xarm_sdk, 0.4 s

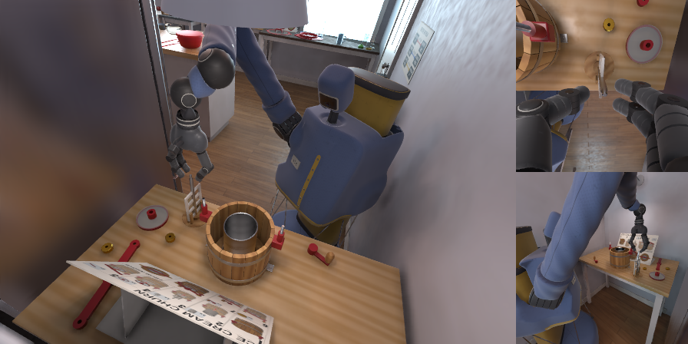R 652 -6 224, 4 -5 -100, 59 -81 6, 33, tips 0 -29 177, 15 27 178, -15 27 178. Base. Camera 810 578 738, -44 -62 -65, -85 52 8
arm.set_servo_cartesian([651.7, -5.9, 223.7, 176.5, 0.0, 35.9])
arm.set_gripper_position(186)
arm.move_thumb(0.0, -28.8, 176.7)
arm.move_index(15.2, 26.9, 177.9)
arm.move_middle(-15.2, 27.0, 177.9)
base.move(0.0, 0.0, 0.0)

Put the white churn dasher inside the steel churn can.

arm.set_servo_cartesian([652.4, -8.3, 169.1, 176.6, 0.4, 35.9])
arm.set_gripper_position(188)
arm.move_thumb(0.0, -29.1, 176.8)
arm.move_index(15.2, 27.2, 178.0)
arm.move_middle(-15.2, 27.3, 178.0)
